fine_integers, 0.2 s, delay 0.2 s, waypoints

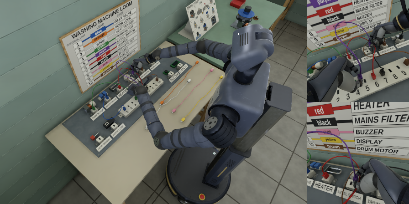R 703 -247 85, 20 60 -77, 95 -31 1, 4, tips 15 34 124, 16 62 126, 7 45 63, -11 43 56, -22 41 51. L 588 -88 89, -9 -36 -93, -97 24 -1, 5, tips 15 -33 124, 15 -61 125, 7 -45 63, -10 -43 56, -22 -42 51. Base. Camera 164 679 1194, 22 -54 -81, -91 -41 3
70272,-24731,8499,-21341,-15468,-7739,391,1491,3439,12408,1603,6156,12558,650,4504,6271,-1050,4338,5555,-2211,4140,5050,58756,-8778,8919,17390,-22273,3401,522,1473,-3280,12388,1537,-6133,12539,681,-4470,6257,-1035,-4260,5592,-2193,-4182,5096,0,0,0

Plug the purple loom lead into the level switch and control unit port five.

70616,-23046,7699,-21295,-15478,-7612,0,1688,5319,11721,1867,4319,11907,648,4508,6266,-1072,4365,5542,-2130,4044,5115,58330,-10281,8119,17392,-22267,3375,0,1572,-4039,12185,1633,-5284,12304,676,-4448,6334,-1057,-4291,5573,-2123,-4089,5196,9,0,-2
